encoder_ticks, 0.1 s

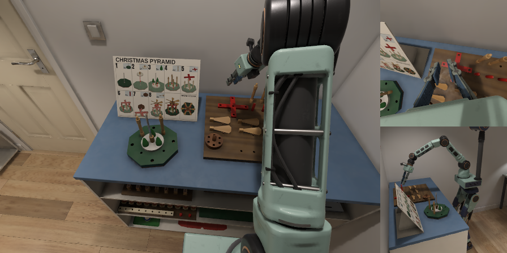R joints -7 38 -20 85 50 40 -66, 721 10 206, 49 25 -84, 44 -90 -1, 24. Torso joints 406. Base. Head 5 48. Camera -1 142 681, 67 6 -74, 9 -100 0
1963,2476,1816,3014,2616,2505,1301,24,406,0,0,2048,2106,2595

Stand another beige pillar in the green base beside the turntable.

1996,2529,1792,2929,2609,2538,1340,24,405,0,0,2048,2106,2594
